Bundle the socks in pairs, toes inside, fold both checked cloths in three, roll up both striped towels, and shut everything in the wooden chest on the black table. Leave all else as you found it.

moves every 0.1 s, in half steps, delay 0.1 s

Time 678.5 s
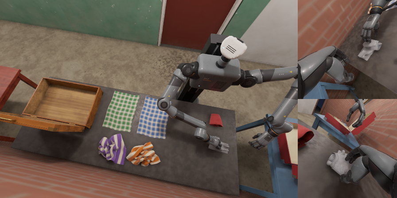C567 R635802273530595488587468464049t516514623i527579625m506580624r484579621e528743336 L697768273500600499565501576036t517479624i526427625m506427624r485427621e738675364

R500516500
R500516500
R500516500
R500514500
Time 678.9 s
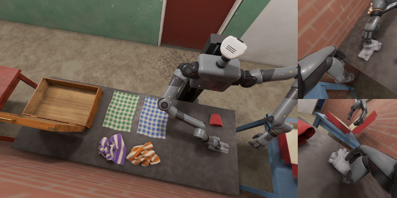C567 R635805273530595488587468464049t516514623i527579625m506580624r484579621e529744336 L697768273500600499565501576036t517479624i526427625m506427624r485427621e738675364

R500510500
hold
hold
R501504498500500497500t501503500i500497500m500497500r500498500
R504504498498500493500t501505500i500495500m500495500r500495500
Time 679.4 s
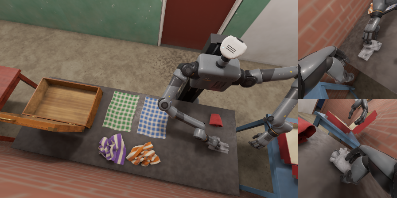C567 R635806273530595487587467464049t516515623i527580625m506580624r484579621e530744336 L697768273500600499565501576036t517479624i526427625m506427624r485427621e738675364

R504504498496502492500
R504504498495502491500t500504500i500495500m500495500r500496500
R504504498494500488500i500495500m500495500r500496500
R504504498494500488500t500502501m500495500r500496500
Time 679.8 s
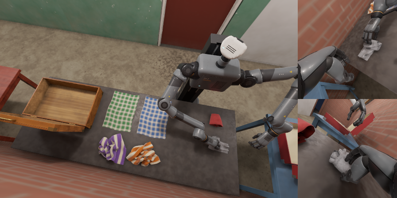C567 R636806272536592485585461464038t517520623i526574625m506574624r485574621e529746338 L697768273500600499565501576036t517479624i526427625m506427624r485427621e738675364

R504504498496500492500t500502501i500496500m500495500r500496500
R504504498499500494500t500502500i500496500m500495500r500496500
R505504497500500497500t500503500i500496500m500495500r500496500
R507504495t500504500i500495500m500495500r500496500
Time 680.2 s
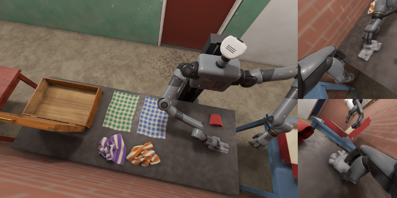C567 R637806272541589483583455465029t517523623i526570625m506568624r485569621e530746337 L697768273500600499565501576036t517479624i526427625m506427624r485427621e738675364

R507504498i500495500m500495500r500496500
R504502498t500503500i500495500m500495500r500496500
R504502498t500504500i500495500m500495500r500496500
Rt500504500i499495500m500495500r500496500
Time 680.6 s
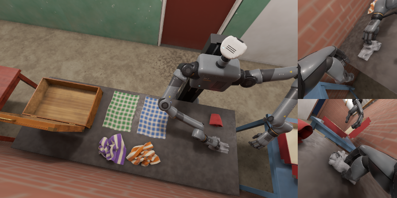C567 R638806271541589483582455466022t517526624i525565625m506563625r486565621e531747337 L697768273500600499565501576036t517479624i526427625m506427624r485427621e738675364

R500502500t500505500i499494500m500494500r500496500
Rt500505500i499494500m500494500r500496500
Rt501506500i499493499m500494499r500496500
Rt501507500i499492499m500493499r500496500
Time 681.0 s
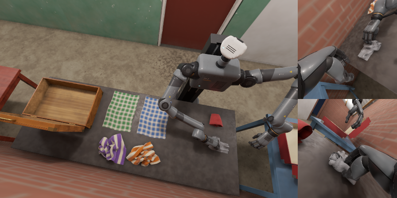C567 R638806271542589482582455466015t516528624i525561626m506558626r486560621e531747337 L697768273500600499565501576036t517479624i526427625m506427624r485427621e738675364

Rt501508499i499492499m500493499r500496500
Rt501503499i500497499m500493499r500496500
Rt501512497i499492497m500495497r501494500
Rt503528491i499484494m500491495r501492500
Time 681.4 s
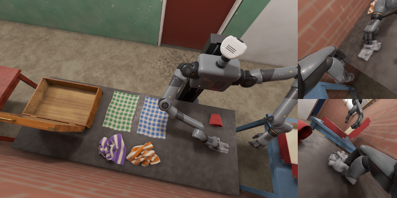C567 R638806271542589482582455466011t516529624i524558626m506555627r487555621e530747337 L697768273500600499565501576036t517479624i526427625m506427624r485427621e738675364

Rt505541481i498476489m500487492
Rt507543477i498474487m500485492
hold
hold
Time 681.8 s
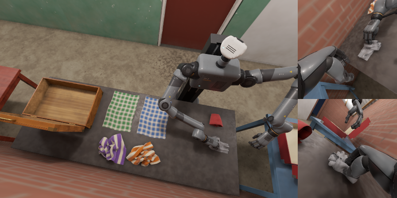C567 R638806271542589482582455466004t516535624i524555625m506555626r487550621e531747337 L697768273500600499565501576036t517479624i526427625m506427624r485427621e738675364

R496502502i498474487m500484491
R492496501t507541477m500483491
R489492501
R485490503t507542477
R474492507500500503500i498474487
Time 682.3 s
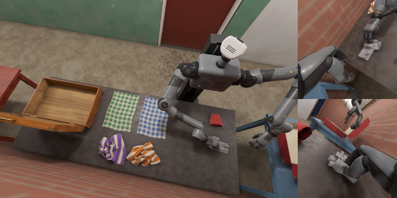C567 R637804271541589483582455465004t516535623i524555625m506555626r487550622e528745338 L697768273500600499565501576036t517479624i526427625m506427624r485427621e738675364

R463496511502500504500
R457500512503500505500
R456500514502500507500i498474487
R454498512502498507500
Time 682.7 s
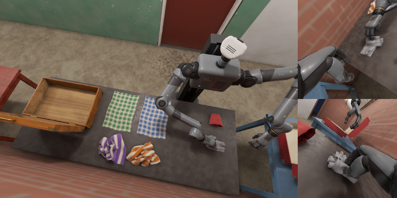C567 R629804274539591484584458465004t516535624i524555625m506555626r487550622e522741340 L697768273500600499565501576036t517479624i526427625m506427624r485427621e738675364

R454500512503498505500
R456500511503500505500
R456500514502500507500
R456498514502500507500i498474487
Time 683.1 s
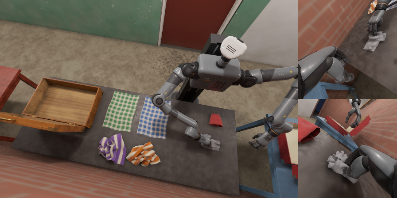C567 R619804276535593485585462464004t516535624i524555625m506555626r487550622e516733341 L697768273500600499565501576036t517479624i526427625m506427624r485427621e738675364

R459498513504498508500
R478492508507496513500
R499482502509494520500m500483491
R510478497510494523500
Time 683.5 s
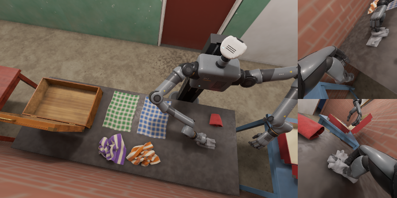C567 R612802278528596489589470464004t516535624i524554625m506555626r487550622e514726341 L697768273500600499565501576036t517479624i526427625m506427624r485427621e738675364

R514478496509494525500
R518478497509494525500
R521480496509494525500
R525482494509494525500i498474487e540468460
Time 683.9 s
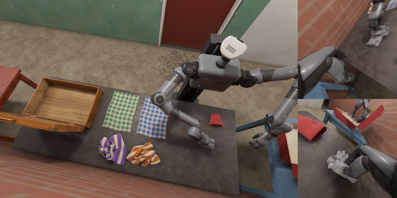C567 R614798278511599496594489467004t516534624i524554625m506555626r487550621e520721334 L697768273500600499565501576036t517479624i526427625m506427624r485427621e738675364

R527484496509494525500
R528486494509494525500m500483492
R529488495509494525500
R531492494507492523500t507544477
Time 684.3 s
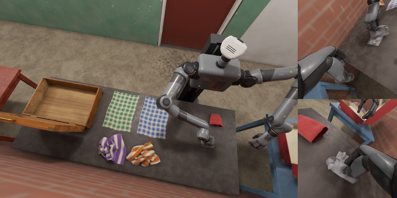C567 R619795276492600503595508471003t516534624i524553625m506554626r487549621e530716325 L697768273500600499565501576036t517479624i526427625m506427624r485427621e738675364

R532496495506492525500
R533498493506494525500i498474487
R533500493506494525500t508545476m500484491
R531504494506494525500m500483491
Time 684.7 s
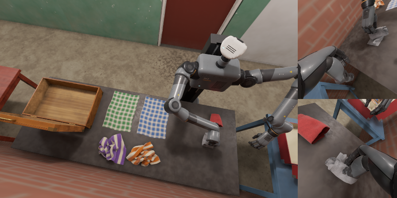C567 R625794275474596507593527477003t516534624i524553625m506553626r487549621e544713319 L697768273500600499565501576036t517479624i526427625m506427624r485427621e738675364

R529506495506494525500
R528510494506494525500
R527512496504492524500
R525516497504494524500
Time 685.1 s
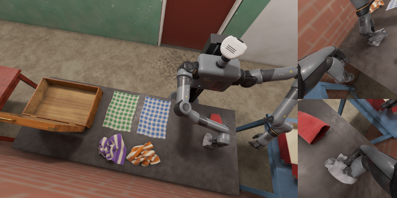C567 R631795274456589509588545482003t516534624i524553625m506553626r487549621e560713316 L697768273500600499565501576036t517479624i526427625m506427624r485427621e738675364

R521518496503494525500i498474487
R518520497503494525500
R516520500503492525500
R512524502503492525500
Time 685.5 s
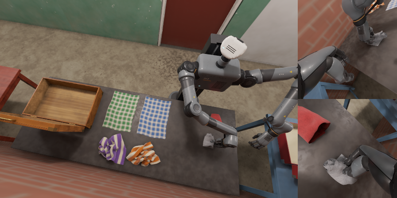C567 R635799273440580509579560488002t516534624i524552625m506553626r487549621e577716317 L697768273500600499565501576036t517479624i526427625m506427624r485427621e738675364

R507522501504494524500
R503514500502496514500
hold
hold
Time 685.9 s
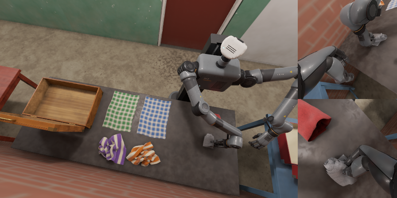C567 R636802273430571508570571492002t516534624i524552625m506552626r487549621e587719319 L697768273500600499565501576036t517479624i526427625m506427624r485427621e738675364

hold
hold
hold
R504498498
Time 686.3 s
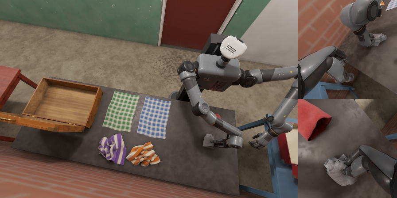C567 R636802273430571508570571492002t516534624i524552625m506552626r487549621e586719319 L697768273500600499565501576036t517479624i526427625m506427624r485427621e738675364

R508496496e509512505
R511494496e513516506
R509496495e512514507
R509500495
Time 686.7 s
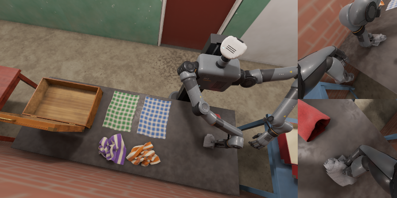C567 R637801272430571508570570492002t516534624i524552625m506552626r487549621e589722320 L697768273500600499565501576036t517479624i526427625m506427624r485427621e738675364

R508504496500500497500
R510506497499500494500
R508508496
R505506497500500497500
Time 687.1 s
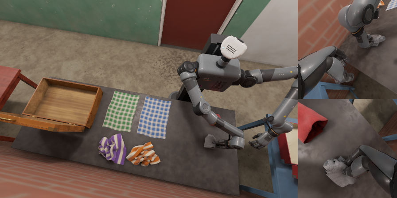C567 R639802271432573508572569492002t516534624i524552625m506552626r487549621e591723321 L697768273500600499565501576036t517479624i526427625m506427624r485427621e738675364

hold
hold
hold
Rt507545477r500499500
Rt505534485i499484492m500492494r500504500
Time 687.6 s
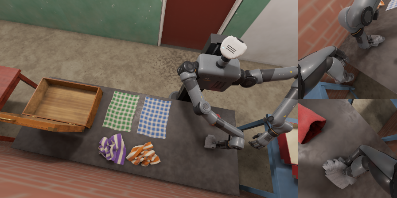C567 R640802271432573508573568492002t516534624i524552625m506552626r487549621e591723321 L697768273500600499565501576036t517479624i526427625m506427624r485427621e738675364

Rt502510496i500504499m500506498r499512501
Rt501493499i501510499m500515499r499516500
Rt501489499i502516499m500515499r499516500
Rt501487500i501515499m500513500r499511499
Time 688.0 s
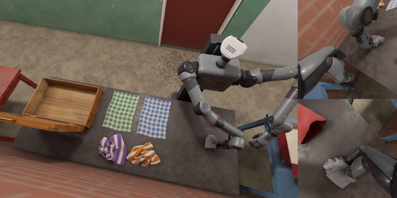C567 R640802271432573508573568492017t516530623i525561624m506564624r486564621e591723321 L697768273500600499565501576036t517479624i526427625m506427624r485427621e738675364

Rt501491500i501510500
Rt500498500i500502500
Rt500501500
Rt500504500i500501500m500503500r500499500
R499500502t501509499i500499500m500499500r500497500
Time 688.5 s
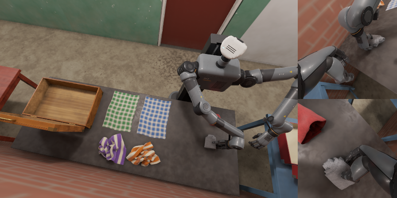C567 R640802271432573508573568492030t517524623i526570624m506571624r485569621e591723321 L697768273500600499565501576036t517479624i526427625m506427624r485427621e738675364

Rt501514497i500495499m500497500
Rt501519495i499491498m500495499
Rt501513496r500499500
Rt500505500i500497500r500498500
